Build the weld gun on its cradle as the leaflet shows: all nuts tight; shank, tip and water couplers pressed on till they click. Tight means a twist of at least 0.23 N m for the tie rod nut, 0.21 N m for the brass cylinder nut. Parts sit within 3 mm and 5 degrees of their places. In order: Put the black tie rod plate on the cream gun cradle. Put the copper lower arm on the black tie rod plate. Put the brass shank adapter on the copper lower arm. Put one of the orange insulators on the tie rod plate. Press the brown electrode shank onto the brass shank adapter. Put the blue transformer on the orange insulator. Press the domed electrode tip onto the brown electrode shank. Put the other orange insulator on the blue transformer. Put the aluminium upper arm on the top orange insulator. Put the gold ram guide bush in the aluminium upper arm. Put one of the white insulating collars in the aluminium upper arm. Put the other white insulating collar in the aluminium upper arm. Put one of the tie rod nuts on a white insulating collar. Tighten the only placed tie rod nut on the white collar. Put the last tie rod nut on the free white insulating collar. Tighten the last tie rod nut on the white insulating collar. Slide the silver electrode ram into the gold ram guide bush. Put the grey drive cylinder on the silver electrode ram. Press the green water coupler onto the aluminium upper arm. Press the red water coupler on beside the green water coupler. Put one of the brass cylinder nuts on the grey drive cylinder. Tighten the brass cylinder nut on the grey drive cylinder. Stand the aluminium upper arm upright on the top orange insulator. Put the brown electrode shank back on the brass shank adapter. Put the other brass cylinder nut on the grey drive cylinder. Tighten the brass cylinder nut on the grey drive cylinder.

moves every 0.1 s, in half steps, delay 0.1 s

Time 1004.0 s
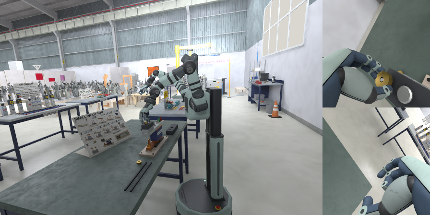C511 R450551699500600500401500516026t513513591i513566591m505537562r492534555e537513710 L471572507501600499566500575022t514479604i520444606m505445604r492464547e548491519

L503504499501548498500e526574385
L504504497503548499500
L505502498500566500500
L504502500500586500500
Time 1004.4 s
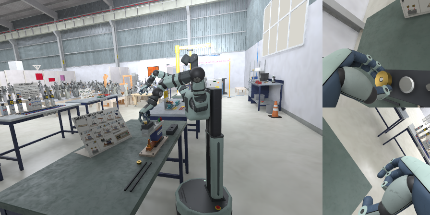C511 R450551699500600500401500516026t513513591i513566591m505537562r492534555e537513710 L471572507501600500589500546022t514478604i521444606m505445604r492464547e555504498

L504504497501598498500t499487497i498510497
L503504499500606500500
L504504500500608500500
L503502499500608500500
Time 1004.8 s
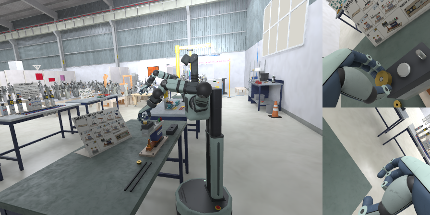C511 R450551699500600500401500516026t513513591i513566591m505537562r492534555e537513710 L471572507501600500597499478022t513478604i520443606m505444605r492464547e560524483

L504502497498608499500
L504504497498608499500
L504504497500606500500
L504502497500608500500
